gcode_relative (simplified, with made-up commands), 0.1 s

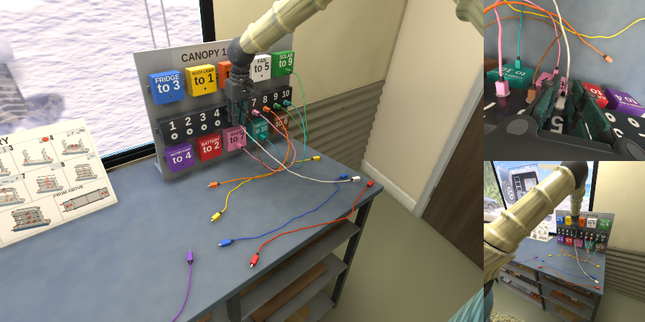R 889 -381 1064, 16 -2 -99, 14 99 0, 22. Camera 231 162 1439, 64 -54 -55, -66 -75 -3

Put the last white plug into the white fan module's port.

G91 G1 X-18.8 Y0.9 Z9.8 A0.0 B0.0 C-4.6 S22.0
